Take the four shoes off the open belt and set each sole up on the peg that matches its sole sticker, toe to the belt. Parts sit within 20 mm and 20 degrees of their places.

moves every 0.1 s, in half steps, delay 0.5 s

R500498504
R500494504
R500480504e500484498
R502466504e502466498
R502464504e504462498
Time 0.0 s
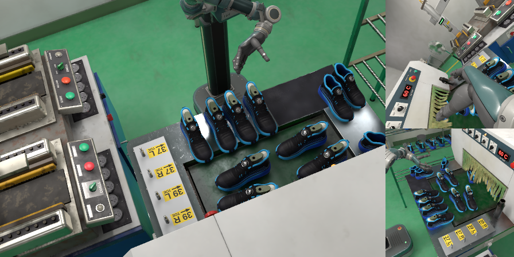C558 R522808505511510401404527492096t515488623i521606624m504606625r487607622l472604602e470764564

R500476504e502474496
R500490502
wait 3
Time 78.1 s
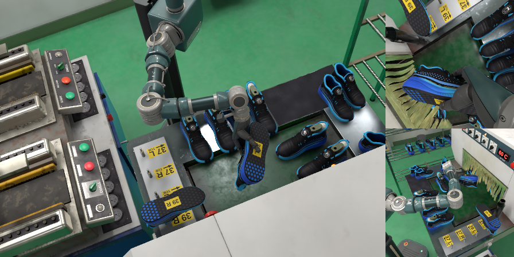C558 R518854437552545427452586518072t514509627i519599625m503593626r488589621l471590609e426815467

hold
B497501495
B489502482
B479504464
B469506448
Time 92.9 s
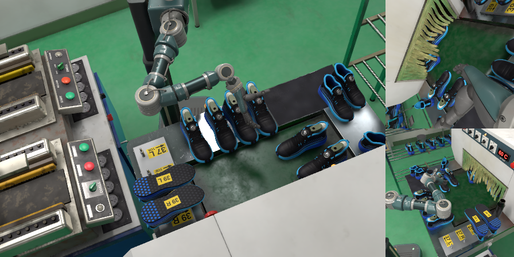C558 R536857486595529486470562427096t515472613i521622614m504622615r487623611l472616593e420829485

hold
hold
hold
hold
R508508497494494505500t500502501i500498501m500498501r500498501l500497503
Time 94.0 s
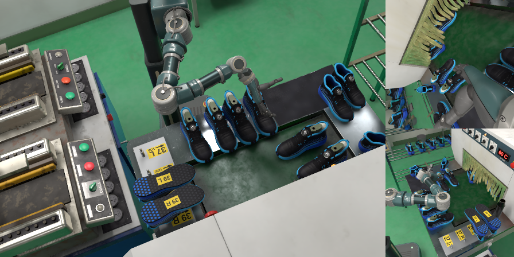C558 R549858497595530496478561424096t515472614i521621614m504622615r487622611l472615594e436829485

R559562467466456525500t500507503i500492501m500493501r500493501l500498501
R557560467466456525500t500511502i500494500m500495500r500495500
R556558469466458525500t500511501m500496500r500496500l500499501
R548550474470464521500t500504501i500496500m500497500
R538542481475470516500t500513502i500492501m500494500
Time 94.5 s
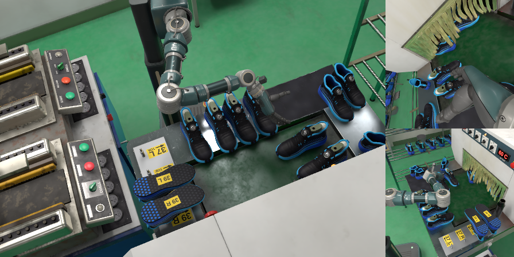C558 R560870491587546514493540409096t515485621i521604624m504604625r488604621l472599605e441826485

R529530485481478514500t500502500i500501500m499500500
R521520490487486509500
R510508495492492505500m500502500
hold
hold
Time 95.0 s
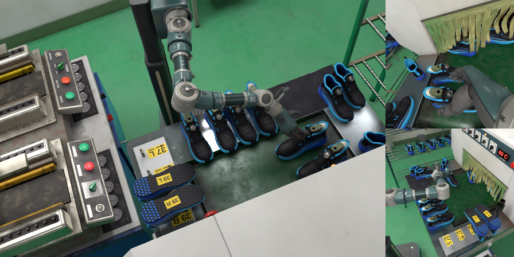C558 R575888482565571527525514404082t515497625i521594625m504595625r488596622l472596606e457826485

hold
hold
hold
hold
hold
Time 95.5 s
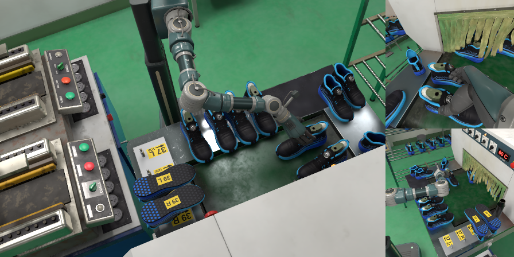C558 R579894480555579527537507407080t515500625i521594625m504594625r488596622l472596607e463827486

hold
R498504502
R498514502
R500524504498500500500
R503530506
R505538508498500500500
R503546508496500502500
R503548508
R503546506496500500500
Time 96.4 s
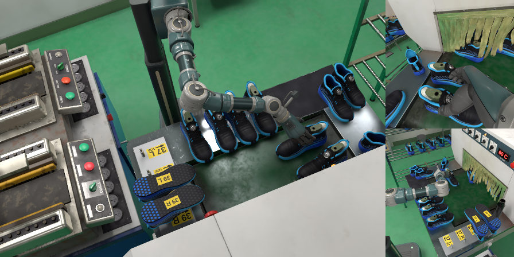C558 R579895480555579527537506407080t515500625i521594625m504594625r488596622l472596607e464828486

R503540506
R503534506498500500500e525506508
R503524506
R502514504498500500500
R498510502
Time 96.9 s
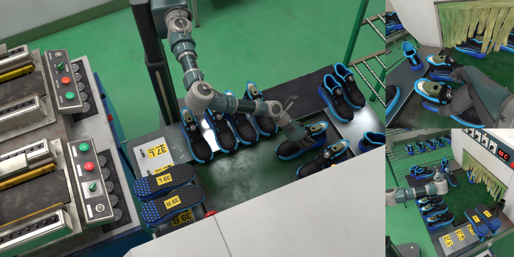C558 R581907481554580526537505407080t515500625i521594625m504594625r488596622l472596607e470830487

hold
hold
hold
Rt500504500i500494500m500495500r500496500l500497501
hold
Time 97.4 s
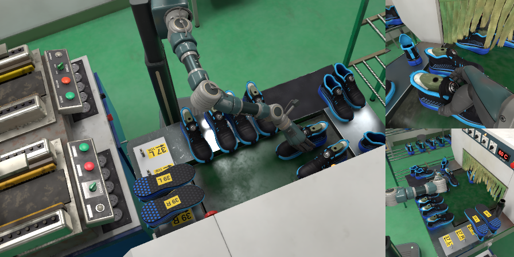C558 R582915482554581524537503407080t515500625i521594625m504594625r488596622l472596607e475832489

Ri500494500m500495500r500496500
Rt500503500i500494500m500495500r500496500l500495502
Rt500504500i500494500m500495500r500495500l500490502
Rt501500500i500494500m500495500r500495500l500492501
Rt500498500i500495500m500495500r500495500l500496500
Ri500495500m500495500r500495500l500497500
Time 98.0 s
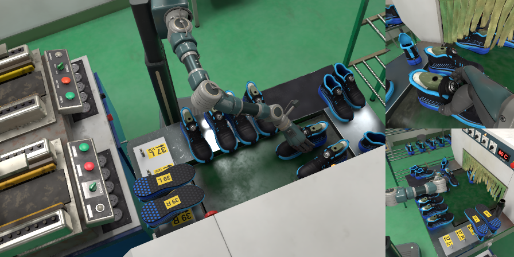C558 R582916482554581524537503407071t515503625i521589625m504590625r488592622l472593608e476832489

Ri500495500m500495500r500495500l500496500
Ri500495500m500495500r500495500l500496500
Ri500495500m500495500r500495500l500496500
Ri500495500m500495500r500495500l500496500
Ri500499500m500495500r500495500l500501500
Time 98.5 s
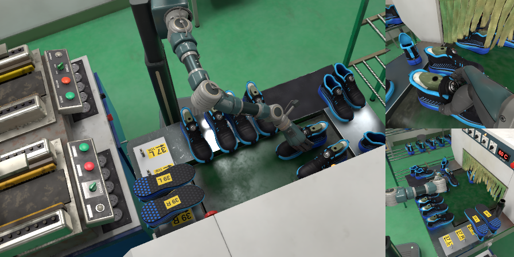C558 R582916482554581524537503407063t515503625i521580625m504582626r488585622l473584609e476832489

Rt500499500i500501500m500495500r500495500
Rm500498500r500499500
R496498504t501513500i500493499m500497499r500498499
Rt501528498i500486497m500493497r500496499
Rt502538495i500481495m500490496r500494499l500499500
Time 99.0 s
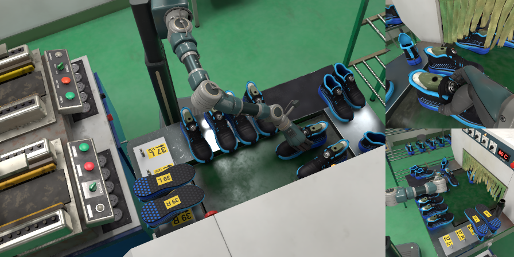C558 R582916481554581524537503407057t515502625i521573625m504574626r488577622l473578609e476832489

R498492502t502535495m500490496
R498486500t502536494i499480495m500487497r500494499
R494474499502502498500i499479495m500486497r500494499l500499500
R486456495506508497500r501494499
R475438488512514495500r501494499
R462420481516520495500
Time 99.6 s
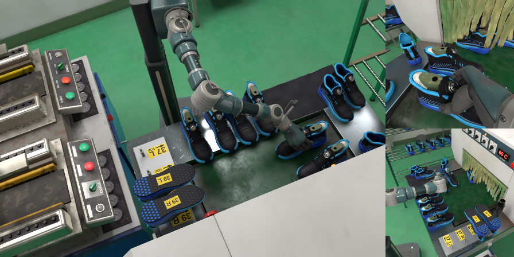C558 R582916482554581524537503407050t515506625i521572625m504572625r488575622l473580609e476832489

R452416474520528494500t507533494i500483495r500494499l500499500
R443418469525536492500
R437428463529540491500
R432440458531542489500t506538491i500476493m501483495r500494499l500499500
R428458454531542489500
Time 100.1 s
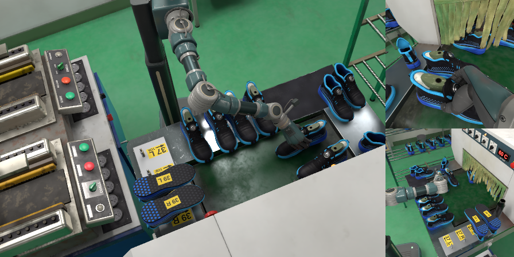C558 R579908479557578524530508405043t512510625i520568625m503569626r488572622l473579609e467829487

R424478452531542491500
R421498451531540491500e442500501
R417518449531540491500e448504503
R415530447531542491500e454504504
R415534447531542491500
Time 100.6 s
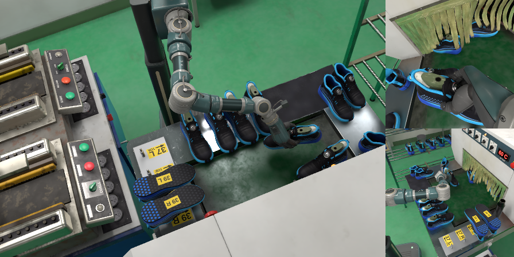C558 R565891470570568520500528404042t513511625i520568626m503568626r487571622l473578609e451826485

R419534451529540491500t508537491m501483493r501493498l500499500
R426538456529538491500
R437540463527536492500
R449544472525534492500
R464542481522530494500
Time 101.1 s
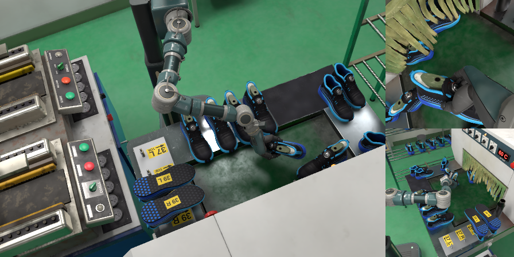C558 R544893455581557507469554422041t513512625i519567626m503568627r487571622l473577609e435825486

R477540492516522495500
R486532499512516495500i501475491r500494499l500499500e514512499
R490524503510510497500e518514496
R494514503e516508497
R494506505502502500500e516504497
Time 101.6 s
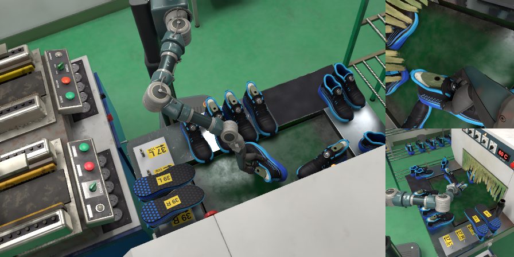C558 R527905442586550491451574453041t515512625i519568626m504568627r488570622l473577609e428825487

R497500506e506502499
R497494506502500498500
hold
hold
hold
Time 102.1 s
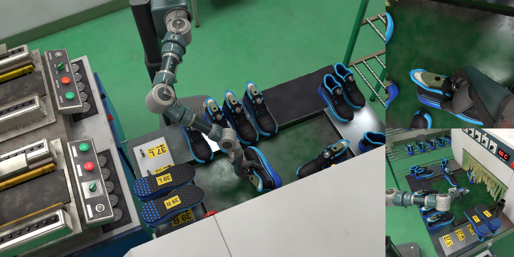C558 R523915440585549484448579467041t515512625i522567626m504568627r488571622l473576609e431827486

hold
hold
R497492506502500498500
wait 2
R497494506
hold
R497498506500500500500t503528495i498481494m500487495r500495499l500499500
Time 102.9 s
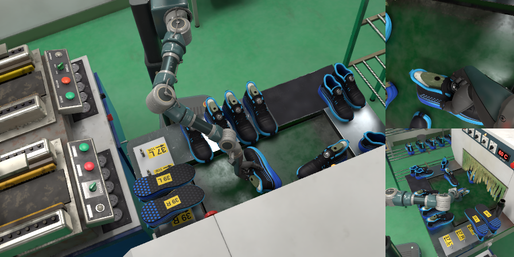C558 R523915440585549483448579468041t515512625i522567626m504568627r488570622l473576609e432827486

R496496504t501510499i499493498m500495498r500498500
R492496503500500498500t499500500i501500500m500501500r500501500l500501500
R488494501t499499500i501500500m500501500r500502500l500502500
R486496499t499498500i501500500m500500499r500502500l500503500
R482498496t500498499i500500499m500501499r500502500l500503500
R479500494t500496500i500504499m500505499r500505499l500506500
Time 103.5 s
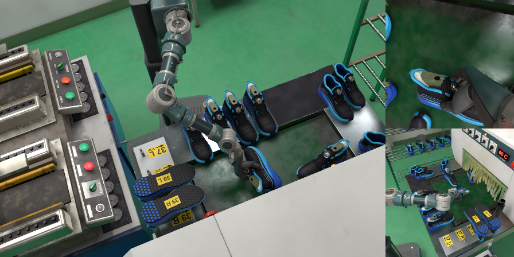C558 R523916440585550483448579468041t516512625i521568627m504568627r488570622l473575609e432827486

R477502492t500494500i499512498m501513498r500509499l500511500
R477500490t500492500i499516497m501516497r500512499l499513498
R473500486t500489499i498518497m501520496r501512500l499513496
R469500485t500487499i499516498m500519497r501518499l500512495
R464500483t500485497i500518498m499515500r500519499l499516492e486504503
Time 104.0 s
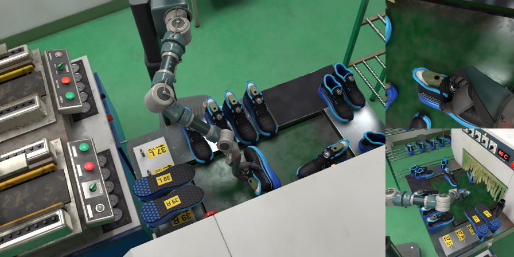C558 R521915439586549483448580468050t515508624i522574627m504573627r488574622l473579609e430827486

R466498481498500502500t500485494i501518495m499512500r500515498l499517490e488504503
R473486484499500508500t500486493i501516492m500512497r499515495l499517488e488500503
R475472488497502514500t501485491i501511492m502514492r500516493
R486452495496502522500t499491495i501502498m501511493r500513493
R494436501495504531500t499498498i500497500m500504497r500506496l500503497
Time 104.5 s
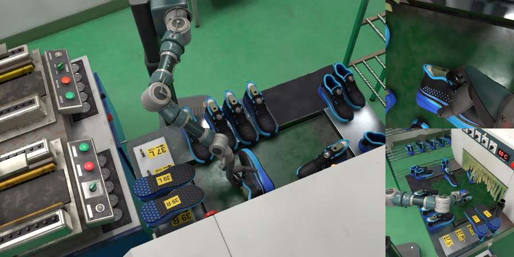C558 R514916435586549484449580468096t515492624i519605622m505601623r488597622l473598606e427826487

R505430508495506539500t499503501m500499500r500501499l500501499
R515434515494506547500i500499499m500498501l499500500e543486490
R524450522493506553500t500501501i500499500
R529472528493508555500
R533502535491508557500l500501499
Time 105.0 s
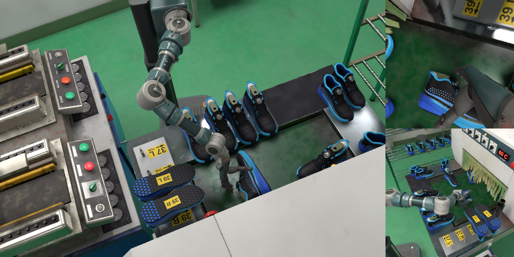C558 R507909431579559481438572468096t515472614i521621617m504621617r488620614l472616593e423824488

R533524537491508557500
R531532535492508551500
R527532532494506543500
R518526525495504533500
R512520519496504522500
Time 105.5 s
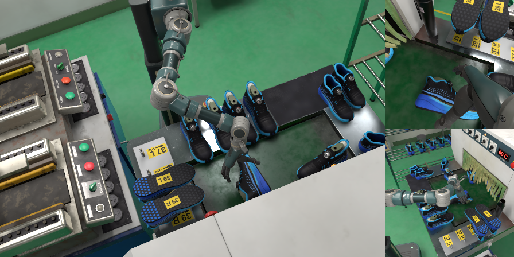C558 R510898435543586474411535470096t515475616i521619617m504619617r488620613l472615594e436820486

R503510510499502512500
R498502504
hold
R498498502
hold
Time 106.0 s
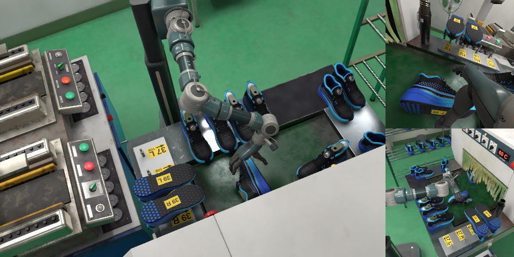C558 R516906443504595468403495474096t515475616i521618617m504619617r488620613l472615595e464829486

hold
R500498500
hold
R498498500
hold
hold
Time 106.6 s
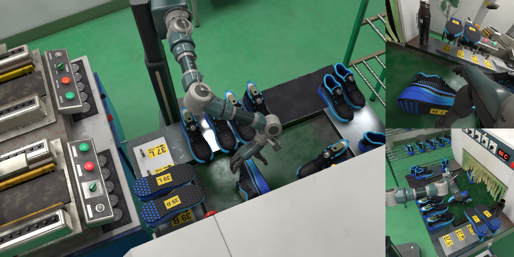C558 R516907444500595468404492475096t515475616i521618617m504619617r488620613l472615595e468831487

R498506500t500502501i500497502m500497502r500498502l500499501
R498516500t500504502i500497501m500499500r500497503e516500503
R498526500500502500500t501512505i500493503m500497501r500497502
R500532502502502500500t500502501i500499500m500499501
R498540500502502502500t500504501i500498501m500499501
R498544498502504502500t500512503i500493502m500496501
R498542498502504502500t500496499i500502500m500500501
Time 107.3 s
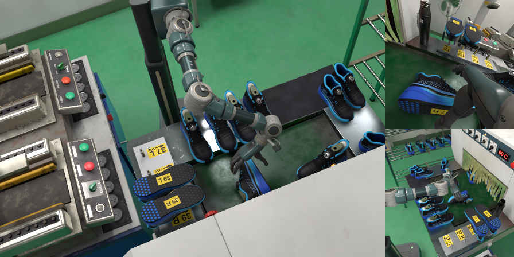C558 R517908443501595468404492475096t515475616i521618617m504618618r488619614l472614595e468831487

R498536500t500500501i500501500m500499501
R498526502502502500500t500491497i500505498m500502500
R496518500
R498508502m500501500
hold
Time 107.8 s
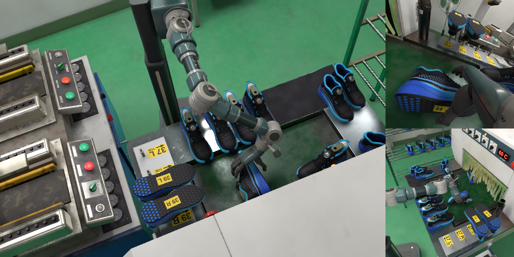C558 R517918443499595469403491477096t515486620i521611620m504615619r488616616l472614595e474834489

hold
hold
hold
hold
R496498502
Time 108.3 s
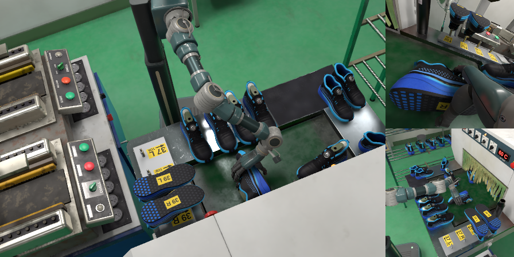C558 R517925442498595470403491478096t515479618i521615618m504616620r488616616l472614595e478837491

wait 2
R496498502
hold
Rt500503501i501499501m500496502r500498502l500497502
Rt500505503i501496503m500494503r500495503l500495504
Ri500496503m500494503r500495503
Rt500498499m500495503r500494503l500495503
Ri500500499m500496503r500495503l500494504
Ri500501499m500495502r500495502l500495504
Rm500494501r500495501
